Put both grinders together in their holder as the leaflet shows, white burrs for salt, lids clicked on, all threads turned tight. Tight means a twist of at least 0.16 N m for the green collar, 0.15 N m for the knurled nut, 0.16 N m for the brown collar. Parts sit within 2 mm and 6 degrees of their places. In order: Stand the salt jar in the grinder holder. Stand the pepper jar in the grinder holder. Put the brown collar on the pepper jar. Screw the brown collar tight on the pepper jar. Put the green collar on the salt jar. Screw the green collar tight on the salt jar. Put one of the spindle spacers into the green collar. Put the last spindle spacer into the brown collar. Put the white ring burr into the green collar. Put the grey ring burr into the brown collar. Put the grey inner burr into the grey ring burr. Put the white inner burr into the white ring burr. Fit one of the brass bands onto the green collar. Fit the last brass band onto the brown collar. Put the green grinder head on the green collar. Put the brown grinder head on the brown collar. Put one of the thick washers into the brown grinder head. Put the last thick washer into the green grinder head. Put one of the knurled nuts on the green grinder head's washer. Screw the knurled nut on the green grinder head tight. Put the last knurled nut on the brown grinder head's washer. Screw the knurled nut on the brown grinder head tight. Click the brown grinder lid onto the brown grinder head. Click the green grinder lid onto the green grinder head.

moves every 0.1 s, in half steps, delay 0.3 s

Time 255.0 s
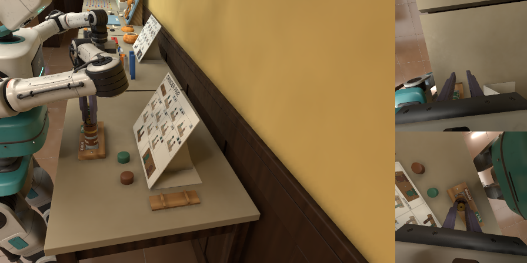C530 R416640488500600500404500529023e453569423 L407630565500600500595500532034e348582606

R500500500500500500504
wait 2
R500500500500538500500e496486499
R500498500500578500500
R500498500500600500500
R500498500500608500500e491472498
R498500500500612500500
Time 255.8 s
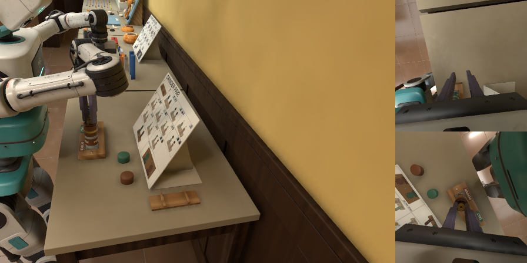C530 R416640488500600500409500541023e453568423 L407630565500600500595500532034e348582606

R498500500500614500500
R498500500500612500500e487468497
R500500500500612502500
R500500500500614502500
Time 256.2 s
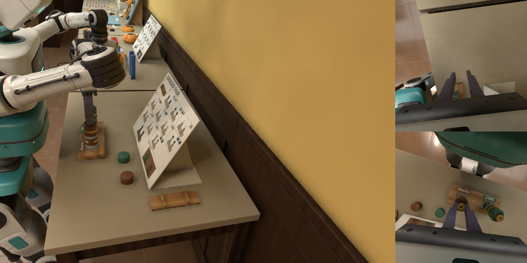C530 R416640488500600500467500594023e451562423 L407630565500600500595500532034e348582606

R500500500500614500500e484466500
R499500502500612500500
R499500502500612500500
R500500500500612500500e478464501
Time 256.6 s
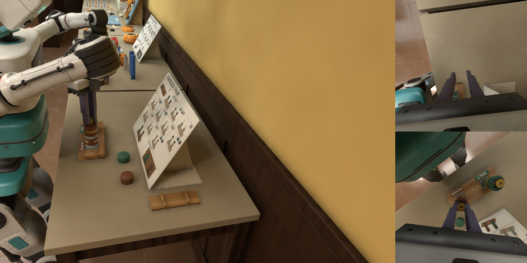C530 R416640488499600500551500586023e448556422 L407630565500600500595500532034e348583606

R500500500502614500500
R500500500500614500500
R500500502500612500500e471460507
R500500502500612500500
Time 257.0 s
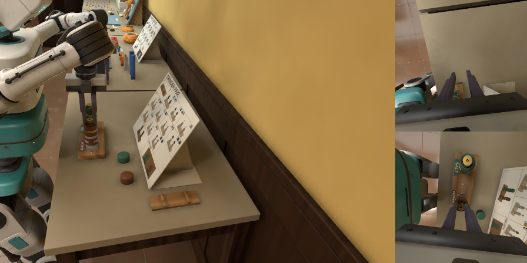C530 R416640488500600500599500517023e444548423 L407630565500600500595500532034e348583606

R500500500500612500500
R500500500500614500500
R500500500500614500500e454458514
R500500500500612500500
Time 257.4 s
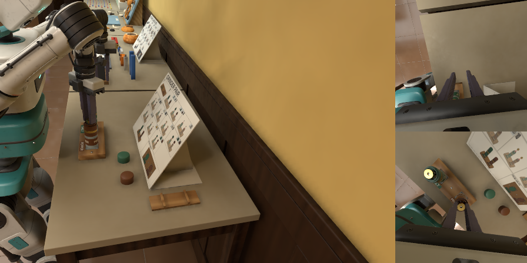C530 R416640488500600500576500435023e437539424 L407630565500600500595500532034e348582606

R500500500500612500500
R500500500500612500500
R500500500500612498500
R500500500500606498500
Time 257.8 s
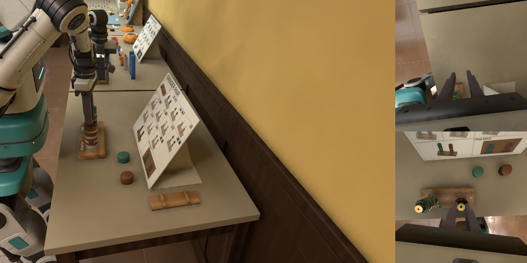C530 R416640488500600500499500400023e428531427 L407630565500600500595500532034e348583606

R500500500500592500511
R500500500500556500500
hold
R500500500500502500500
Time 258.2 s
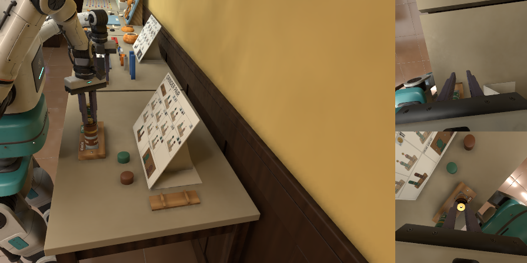C530 R416640488501600500424500435023e416523432 L407630565500600500595500532034e348583606

hold
hold
hold
hold
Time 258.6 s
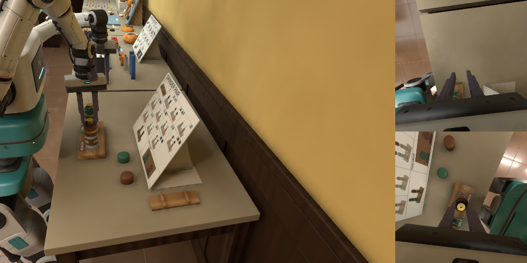C530 R416640488500600500410500456034e412522433 L407630565500600500595500532034e348583606

R500500500500462500500
R500500500500422500500
R502500500500400500500
R500500500500392500500
R500500500500388498500
R500500500500388498500
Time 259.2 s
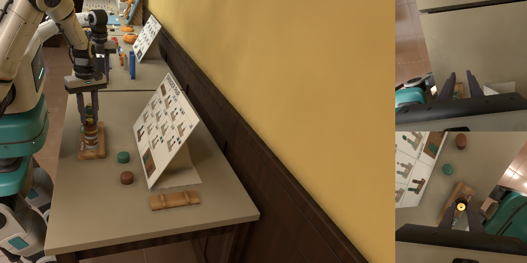C530 R416640488500600500427500432034e416524431 L407630565500600500595500532034e348583606

R500500502500388500500
R500500502500388500500
R500500500500388500500
R500500500500388500500
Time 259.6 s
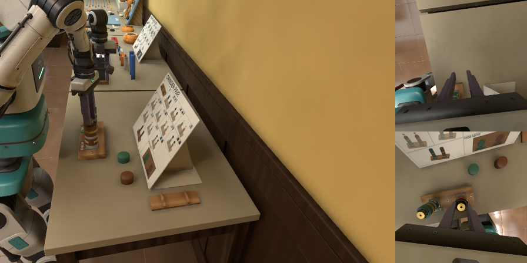C530 R416640488501600500504500400034e428531427 L407630565500600500595500532034e348583606

R500500500500388500500e531536492
R500500500500388500500
R498500500500388500500
R500502500500388500500
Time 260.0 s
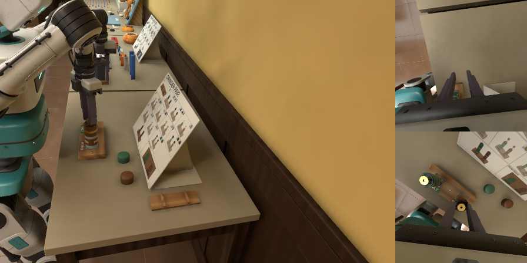C530 R416640488500600501579500439034e438541424 L407630565500600500595500532034e348583606

R500502500500388500500e520532497
R500500500500388500500
R500500500500388500500
R500500500500388500500
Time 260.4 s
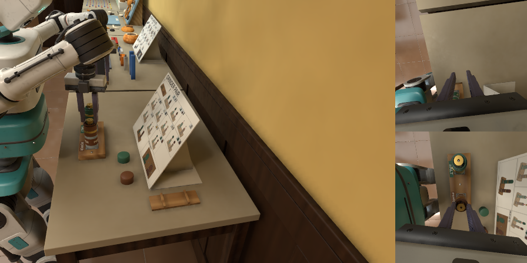C530 R416640488500600501598500521034e445549422 L407630565500600500595500532034e348582606

R500500500500388500500e511526503
R500500500498388500500
R500500500500388498500
R498500500500388500500
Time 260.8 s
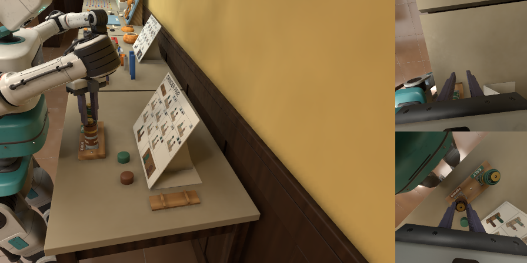C530 R416640488499600501548500588034e449557422 L407630565500600500595500532034e348583606

R500500498500388500500e507524504
R500500500500388500500
R500500500500394500500
R500502500500408500482
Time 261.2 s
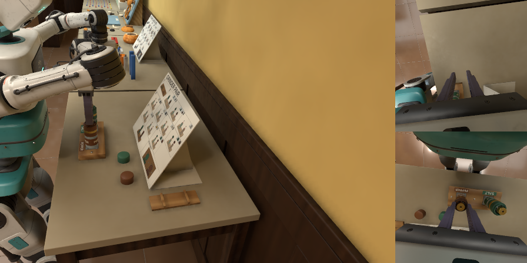C530 R416640488499600500464500593034e451563423 L407630565500600500595500532034e348582606

R500500500500444498500e501506504
R500500500500478498500
hold
hold
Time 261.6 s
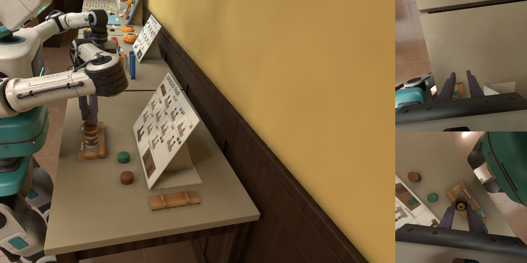C530 R416640488499600500408500539034e453569423 L407630565500600500595500532034e348582606

hold
hold
R500500500500538500504
R500500500500576500500
R500500500500596500500e493476498
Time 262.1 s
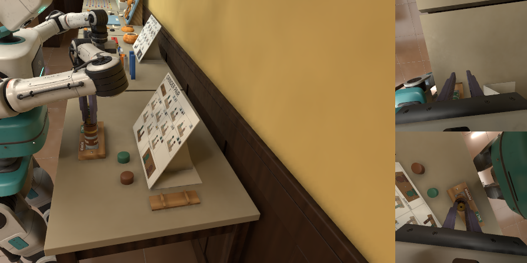C530 R416640488500600500405500530023e453568423 L407630565500600500595500532034e348583606

R500500500500606500500
R500500500500608500500
R500500500500608500500e491472496
R498500500500610500500
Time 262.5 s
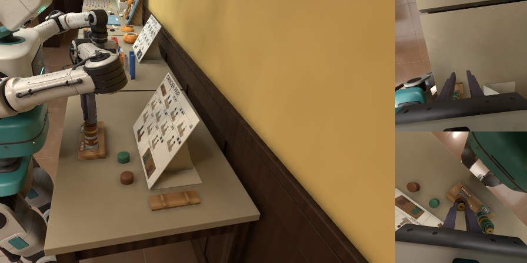C530 R416640488500600499430500571023e452566423 L407630565500600500595500532034e348583606

R498500500500610500500
R498500500500610500500e487468497
R500502500502610501500
R500502500502608500500
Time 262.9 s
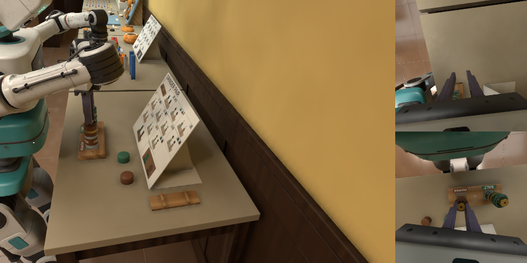C530 R416640488500600499506501600023e450560423 L407630565500600500595500532034e348582606

R500502500500608500500e482466502
R499502502500610500500
R499502502500610500500
R500502500500610500500
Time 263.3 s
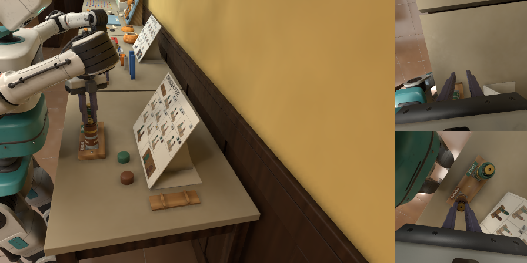C530 R416640488500600500579500562023e447553422 L407630565500600500595500532034e348582606

R500502500500610500500e472462505
R500502500500610500500
R500502502500610500500
R500502502500610500500
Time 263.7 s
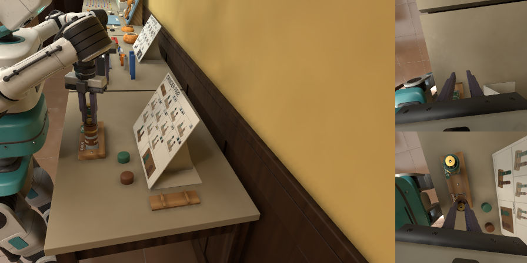C530 R416640488500600500598500482023e442546423 L407630565500600500595500532034e348582606

R500502502500610500500e458458514
R500502500500610500500
R500502500500610498500
R500502500500604498500
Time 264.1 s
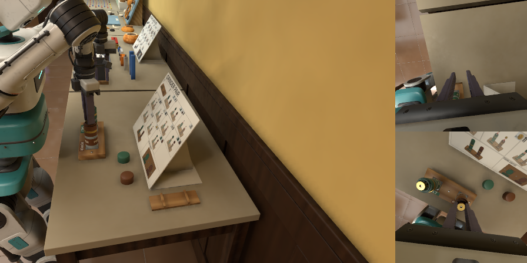C530 R416640488500600500552500415023e436537425 L407630565500600500595500532034e348582606

R500502500500594500500
R500502500500576500500
R500500500500560500500
R500500500500554500490
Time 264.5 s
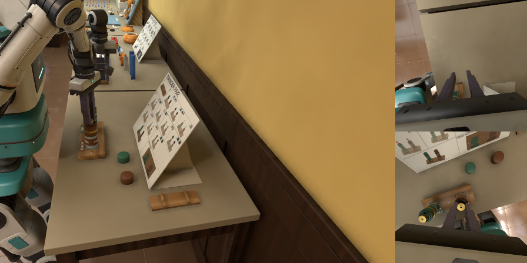C530 R416640488501600500473500404023e425529428 L407630565500600500595500532034e348582606

R502500500500552500500
R500500500500552500500
R500500500500548500500
R500500500500530500500
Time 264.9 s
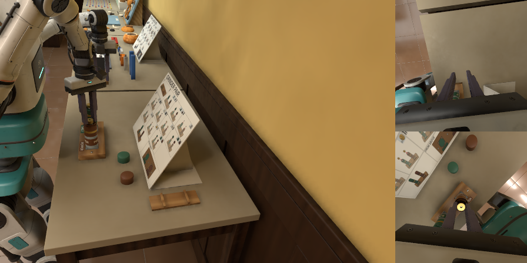C530 R416640488501600500430501429025e418525431 L407630565500600500595500532034e348582606

hold
hold
R500500500500498500504
hold
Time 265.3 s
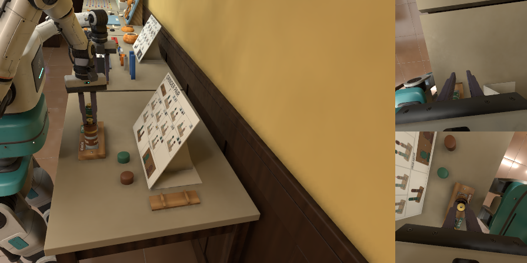C530 R416640488501600500410500456023e413522433 L407630565500600500595500532034e348582606

hold
R500500500500500500511
hold
hold
hold
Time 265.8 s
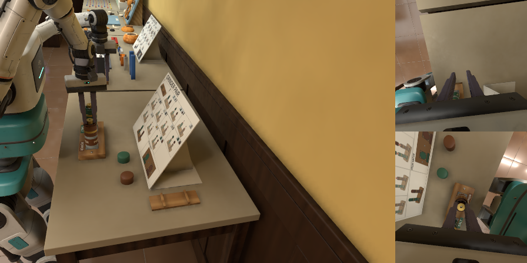C530 R416640488501600500410500456030e413522433 L407630565500600500595500532034e348582606

R500500500500478500500
R500500500500440500500
R500500500500410500500
R500500500500394500500
R500500500500388500500
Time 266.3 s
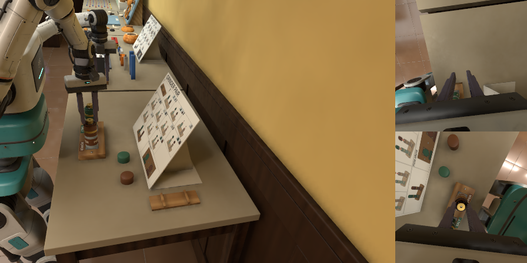C530 R416640488501600500417500444034e414523432 L407630565500600500595500532034e348582606

R500500500500386500500
R500500500500390500500
R500500500500396500500
R500500500500422500482
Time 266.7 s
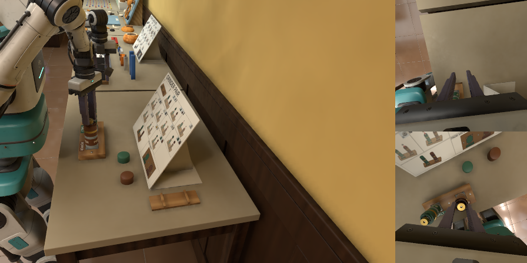C530 R416640488500600500485500401034e426529428 L407630565500600500595500532034e348582606

R500500500500462500500
hold
hold
hold
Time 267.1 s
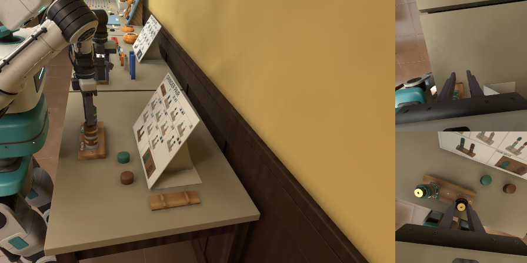C530 R416640488500600500549500413034e435537425 L407630565500600500595500532034e348582606

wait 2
R500500502500522500500
R500500500500544500500
R500500500500550500500
R500500500500552500500
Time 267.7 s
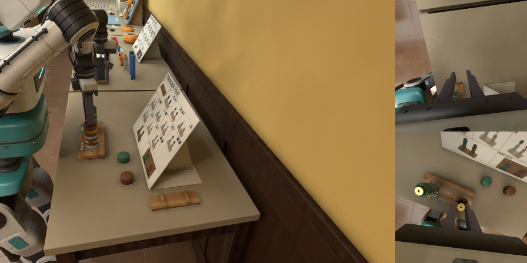C530 R416640488500600500551500414023e435537425 L407630565500600500595500532034e348582606

R500500500500552500500
R500500500500552500500
R500500500500552500500
R500500500500548500500
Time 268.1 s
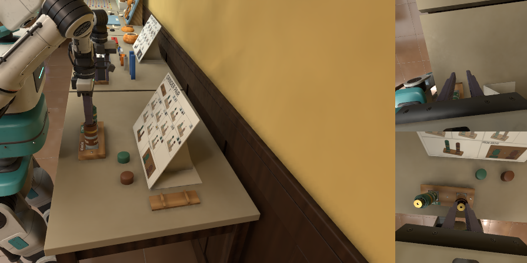C530 R416640488500600500518500402024e432534426 L407630565500600500595500532034e348582606

R500500500500530500500
hold
hold
hold
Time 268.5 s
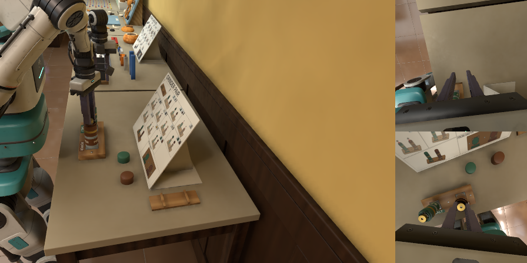C530 R416640488500600500479500402024e427530427 L407630565500600500595500532034e348582606

R500500500500500500490
R500500500500504500500
R500500500500518500500
R500500500500532500500
R500500500500538500500
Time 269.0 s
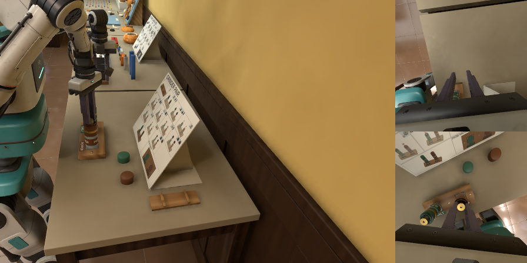C530 R416640488500600500475500403024e427530427 L407630565500600500595500532034e348582606

R500500500500540500500
R500500500500542500500
R500500500500540500500
R500500500500526500500
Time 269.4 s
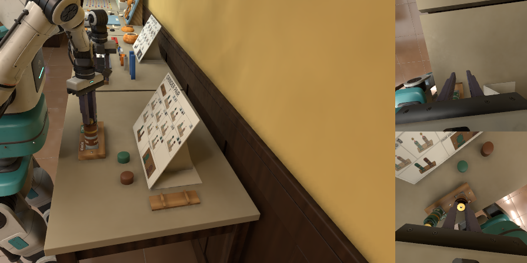C530 R416640488500600500456500410023e424528428 L407630565500600500595500532034e348582606

hold
hold
R500500500500504500512
hold
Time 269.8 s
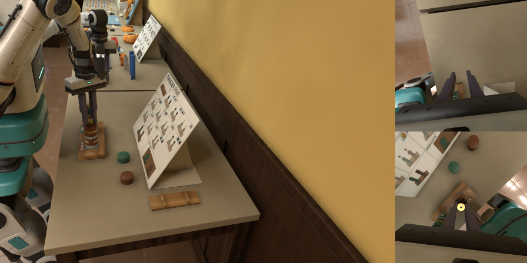C530 R416640488500600500435500424023e421526430 L407630565500600500595500532034e348582606

hold
hold
hold
hold
